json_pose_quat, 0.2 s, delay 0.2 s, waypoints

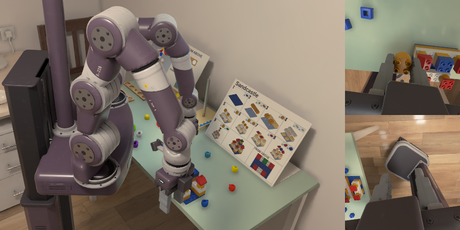R 267 -282 321, -1 0 -100, -72 -69 1, 42. L 349 192 138, 1 2 -100, 51 -86 -1, 30. Base. Camera 189 -956 1057, 7 83 -56, 100 -4 7
{"right": {"position": [0.267, -0.282, 0.321], "rotation": [0.003, 0.920, -0.393, -0.004], "gripper": 0.042}, "left": {"position": [0.349, 0.192, 0.138], "rotation": [0.008, -0.965, -0.264, -0.007], "gripper": 0.030}, "base": [0.000, 0.000, 0.000]}

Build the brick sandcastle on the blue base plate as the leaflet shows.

{"right": {"position": [0.268, -0.282, 0.321], "rotation": [0.002, 0.920, -0.393, -0.005]}, "left": {"position": [0.381, 0.104, 0.133], "rotation": [-0.001, -0.960, -0.280, -0.004], "gripper": 0.000}}
